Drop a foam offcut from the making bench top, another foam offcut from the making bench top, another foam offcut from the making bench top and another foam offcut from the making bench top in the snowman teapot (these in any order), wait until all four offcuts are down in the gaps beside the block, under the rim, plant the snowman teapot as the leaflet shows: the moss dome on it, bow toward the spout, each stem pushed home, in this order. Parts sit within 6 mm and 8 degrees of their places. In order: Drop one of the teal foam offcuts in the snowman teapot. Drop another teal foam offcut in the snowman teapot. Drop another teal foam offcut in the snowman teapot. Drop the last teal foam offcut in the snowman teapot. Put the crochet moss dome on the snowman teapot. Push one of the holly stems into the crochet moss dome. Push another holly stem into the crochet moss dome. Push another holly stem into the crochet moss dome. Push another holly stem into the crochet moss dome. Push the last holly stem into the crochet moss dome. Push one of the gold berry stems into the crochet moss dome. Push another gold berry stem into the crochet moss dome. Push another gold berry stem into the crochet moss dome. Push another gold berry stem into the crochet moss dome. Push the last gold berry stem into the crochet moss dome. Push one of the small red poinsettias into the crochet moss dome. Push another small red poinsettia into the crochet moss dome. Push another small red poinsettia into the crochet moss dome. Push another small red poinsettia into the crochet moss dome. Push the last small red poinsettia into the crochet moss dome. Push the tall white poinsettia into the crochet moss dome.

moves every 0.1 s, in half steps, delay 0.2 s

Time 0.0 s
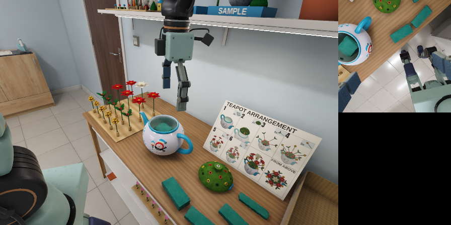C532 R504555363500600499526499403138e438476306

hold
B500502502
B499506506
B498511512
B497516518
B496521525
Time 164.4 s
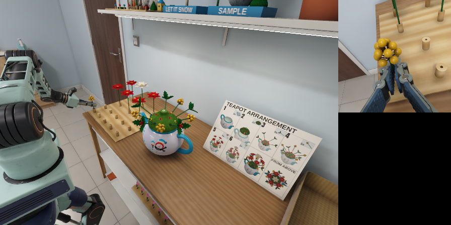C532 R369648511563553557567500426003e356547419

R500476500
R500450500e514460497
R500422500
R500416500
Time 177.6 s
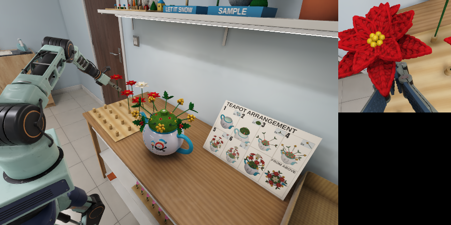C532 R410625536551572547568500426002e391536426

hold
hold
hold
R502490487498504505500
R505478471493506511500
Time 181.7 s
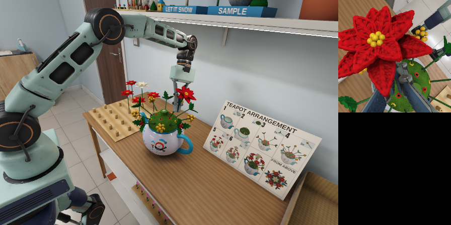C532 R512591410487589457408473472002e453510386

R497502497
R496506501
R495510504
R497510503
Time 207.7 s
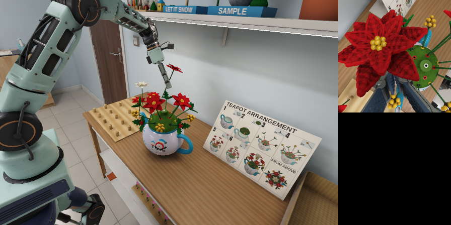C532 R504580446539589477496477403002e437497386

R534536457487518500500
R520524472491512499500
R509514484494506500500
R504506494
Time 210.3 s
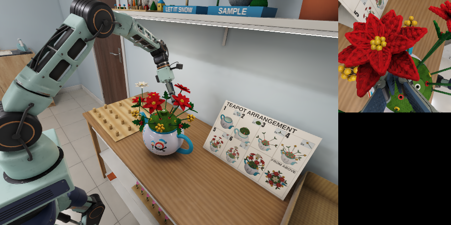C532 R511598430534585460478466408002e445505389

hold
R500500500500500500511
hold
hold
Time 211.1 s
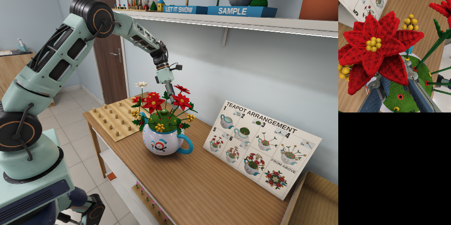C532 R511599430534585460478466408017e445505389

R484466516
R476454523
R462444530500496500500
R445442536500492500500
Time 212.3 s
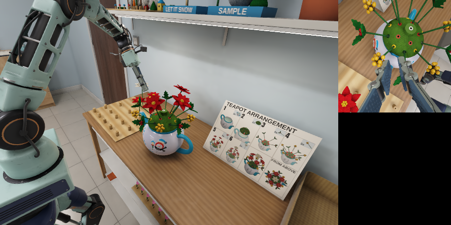C532 R468585449543585469498467406017e426494390

R402582540509484495500e470518536
R413590543513484494500
R435596550516484490500
R460602556519486489500
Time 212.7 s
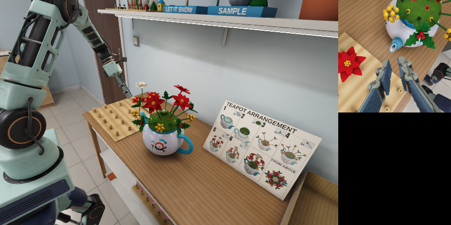C532 R445601458550584479509472405017e418496396

R494604561524486485500
R521600567528486484500
R542584562528490484500e487552543
R552564554526492485500e495546535
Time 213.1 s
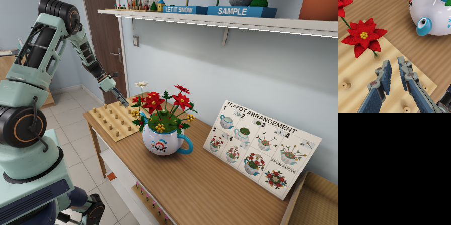C532 R439623471560580498517485403017e411506408

R545540539519494489500
R534522524513496494500
R520508510508498497500
R508502504504498499500
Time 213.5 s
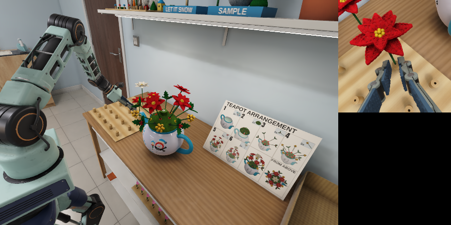C532 R448636481567573513521498402017e409517416

hold
hold
hold
hold
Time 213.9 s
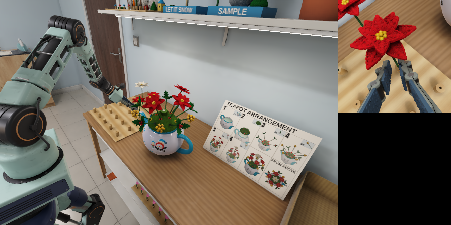C532 R450637482568572515522500402017e409518417

R502498499
R504498499
hold
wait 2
R503504501
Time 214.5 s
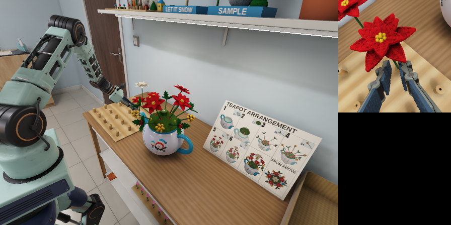C532 R450636482568572515522500402017e409517417

R508510504
R517518505
R521526505
R523528505
R523526505
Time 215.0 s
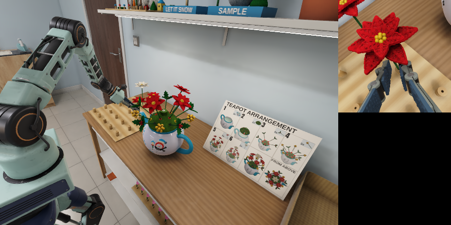C532 R452639482568572515522500402017e410519418

R518518504
R511512502
hold
hold
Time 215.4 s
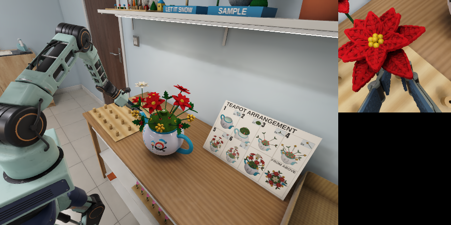C532 R457644483568572515522500402017e412524420

R500500500
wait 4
R498500501
hold
hold
hold
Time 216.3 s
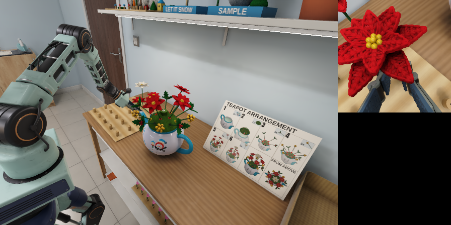C532 R457645484568572515522500402017e412524420

R500500500500500500483
hold
hold
hold
hold
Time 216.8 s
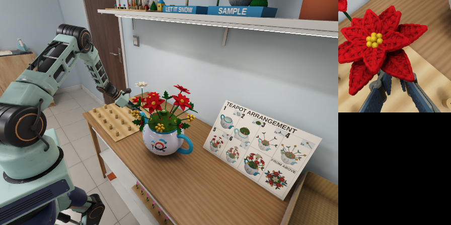C532 R457645484568572515522500402008e412524420

hold
R500490500
R500474500
R500450500
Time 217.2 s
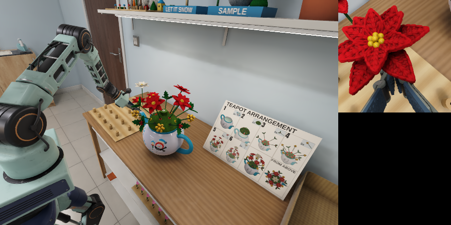C532 R457645483568572515522499402002e412524420

R500424500
R500416500
R499432498
R500460500
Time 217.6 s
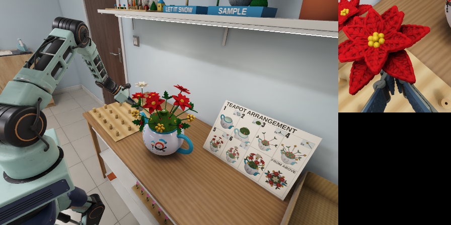C532 R457634484568572516522500402002e412517416

R501482502
hold
hold
hold
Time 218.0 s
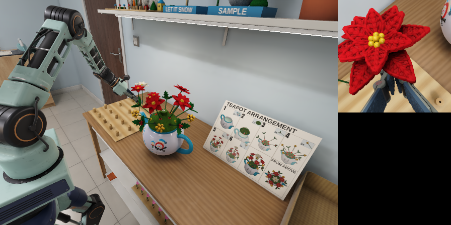C532 R457624483568572515522500402002e412511412

R509488501496494501500
R520472502492484501500
R532448502486472503500
R544426499480462503500
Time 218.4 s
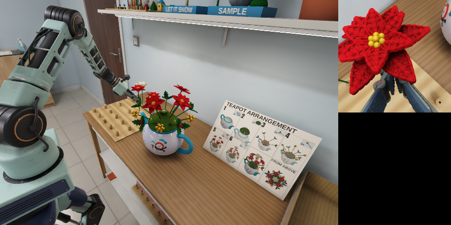C532 R458623484568572515523499403002e413510411

R553406494475454502500
R561394485473450501500e548442413
R560394473473450501500
R560398460472450499500
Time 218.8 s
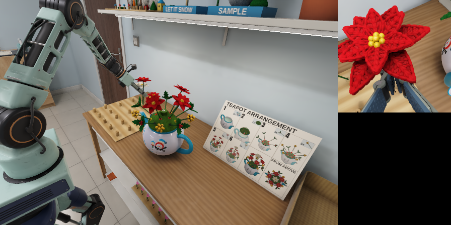C532 R467608483561576522549486414002e420500399

R556408442473454501500
R555424426473460503500
R552454412477468506500
R545484404481474507500
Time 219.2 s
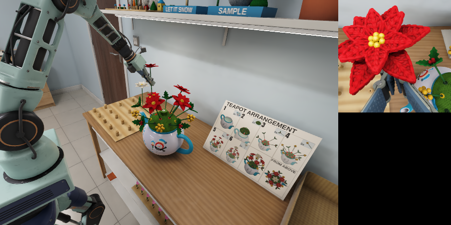C532 R480586474551582527576472442002e427489379

R538516407487480506500
R530536416492488507500
R523544433494494508500
R515542450498498507500
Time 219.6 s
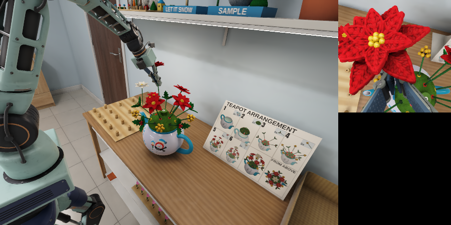C532 R489581454542587525587469463002e428483363

R509532470
R505518483499500503500
R502510493
R501504497500500500500
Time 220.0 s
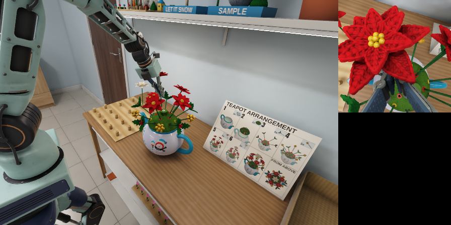C532 R493590443537589525590473465002e429483359

hold
hold
R501504502
R501510504
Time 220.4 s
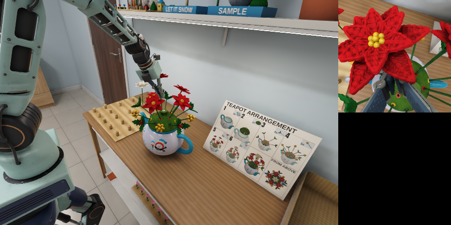C532 R493591442536590525590473466002e430483359

R500512500
R501512496
R501508496
R501506497
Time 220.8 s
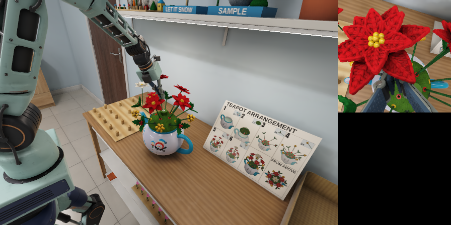C532 R493593442536590525590473466002e431483360

R499504498
R499504498
R501504497
R501506497
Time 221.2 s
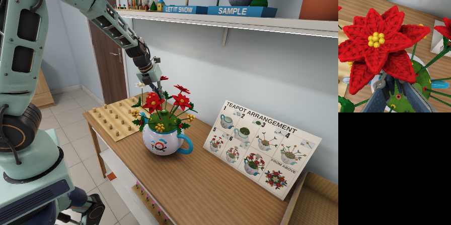C532 R493594441536590525590473466002e431483360

R502512493
R501516491
R503520490
R503520490
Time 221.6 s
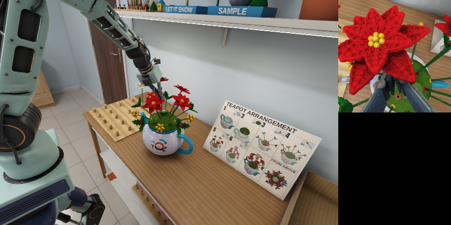C532 R493596440536590525590473466002e431484360

R506518492
R506512494
hold
hold
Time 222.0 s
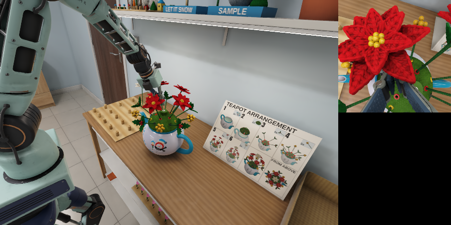C532 R494600438537590525590473466002e433484361

hold
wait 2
R503500501
hold
hold
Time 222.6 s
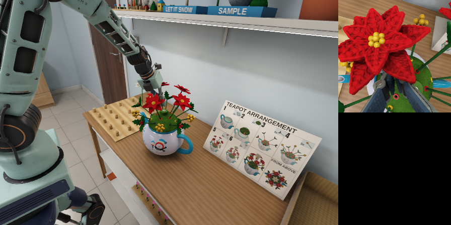C532 R495601438536590525590473466002e433484361

hold
R500500500499500498511
Re505500496
hold
hold
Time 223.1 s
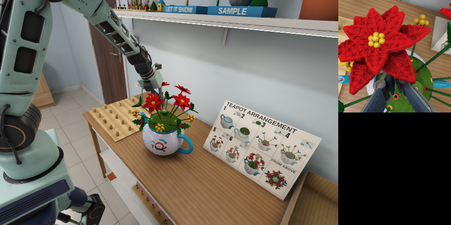C532 R495601438537590525590473466002e433484361

hold
hold
R497494499
R494486496
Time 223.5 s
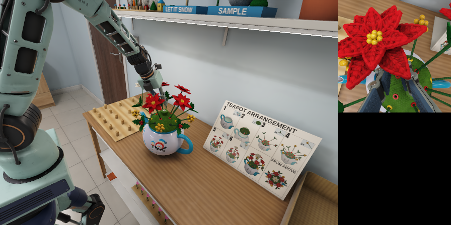C532 R495601438537590525590472466017e434485360

R489474493
R485460488
R475444483494504502500
R463434479488512502500
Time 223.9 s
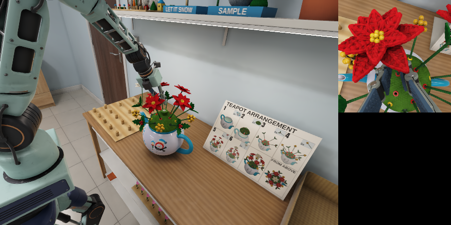C532 R494597437537589525590472466017e432483359

R447434487482526502500
R430444499477538502500
R421466521478546499500
R416494544485552494500
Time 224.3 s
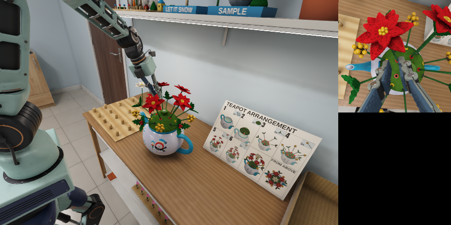C532 R486584434538591514586470459017e421479356

R420524568495550491500
R428546586505542490500
R440564595515532488500
R454574599521528488500
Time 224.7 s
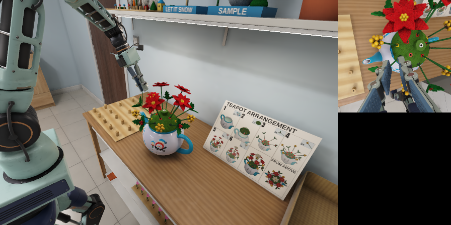C532 R468581443542590490565462434017e424484370

R468582602526524489500e508560590
R483588603526520491500
R498590598529518492500
R509594599531516491500
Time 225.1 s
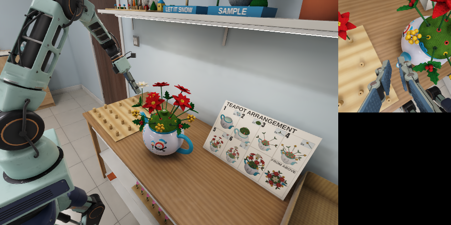C532 R458597464548587492545468417017e426496392

R524594595530514490500
R542594591530514490500
R551586580529512492500
R552574565525508493500e511572538
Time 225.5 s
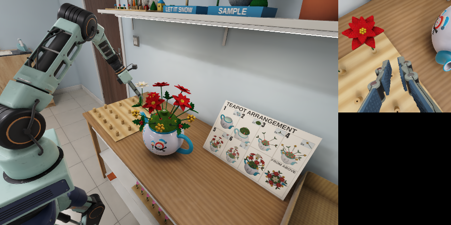C532 R460617485554584502531483407017e425512409

R545556550519506493500
R535536532513504495500
R522520520
hold
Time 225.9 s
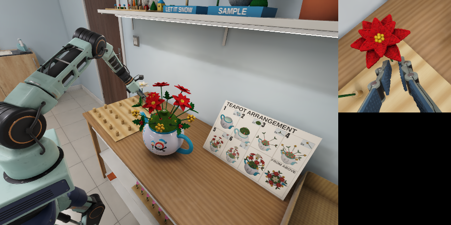C532 R470633500559580511522497402017e426529419

hold
R502500499502500499500
hold
hold
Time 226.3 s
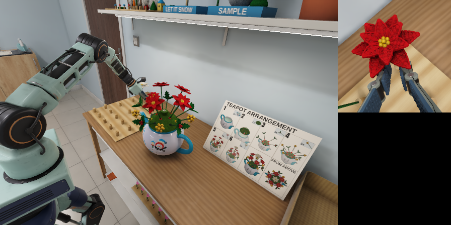C532 R473636502560579513522499402017e427532420

R503504501
R507510502
R514520504
R520526504
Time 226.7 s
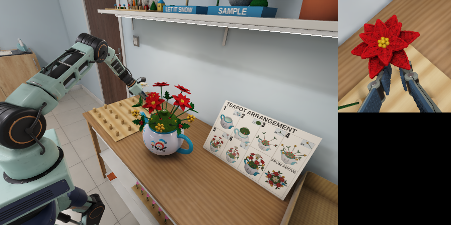C532 R473636502560579513521500402017e427532420

R520530504
R521528505
R516522503
R510514503
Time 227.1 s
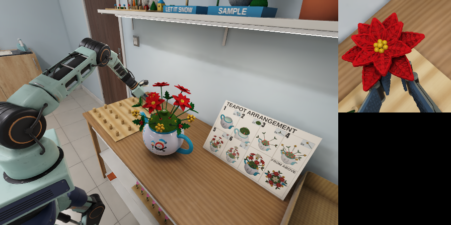C532 R477641503560579513521500402017e428537421

R503506501
hold
hold
hold
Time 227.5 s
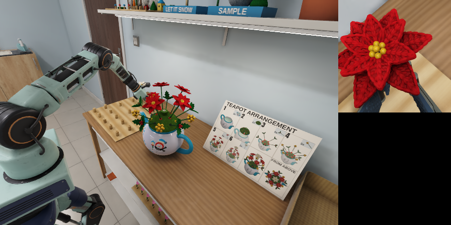C532 R479645504560579513521500402017e429540422

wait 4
R499500498500500500483
hold
R500500500
hold
